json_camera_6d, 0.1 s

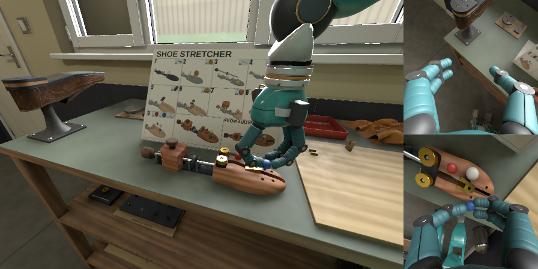R 123 58 300, 0 89 46, 97 -10 20, 10, tips 0 -15 130, 12 12 131, -12 11 130. L -395 -126 232, -23 43 87, 93 -17 33, 69, tips 0 44 145, 12 -43 147, -12 -43 147. Base. Head -7 28. Camera 255, 0 -89 -46
{"right": {"position": [0.123, 0.058, 0.300], "rotation": [-0.222, -0.444, 0.868, 0.975, -0.103, 0.197], "gripper": 0.010, "thumb": [0.000, -0.015, 0.130], "index": [0.012, 0.012, 0.131], "middle": [-0.012, 0.011, 0.130]}, "left": {"position": [-0.395, -0.126, 0.232], "rotation": [-0.293, -0.886, 0.360, 0.928, -0.173, 0.329], "gripper": 0.069, "thumb": [0.000, 0.044, 0.145], "index": [0.012, -0.043, 0.147], "middle": [-0.012, -0.043, 0.147]}, "base": [0.000, 0.000, 0.000], "head": [-0.121, 0.480]}

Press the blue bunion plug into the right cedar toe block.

{"right": {"position": [0.123, 0.062, 0.303], "rotation": [-0.222, -0.444, 0.868, 0.975, -0.103, 0.196], "gripper": 0.000, "thumb": [0.000, -0.011, 0.128], "index": [0.012, 0.007, 0.128], "middle": [-0.012, 0.008, 0.128]}, "left": {"position": [-0.395, -0.126, 0.232], "rotation": [-0.293, -0.886, 0.360, 0.928, -0.173, 0.329], "gripper": 0.070, "thumb": [0.000, 0.044, 0.145], "index": [0.012, -0.043, 0.147], "middle": [-0.012, -0.043, 0.147]}, "base": [0.000, 0.000, 0.000], "head": [-0.120, 0.480]}
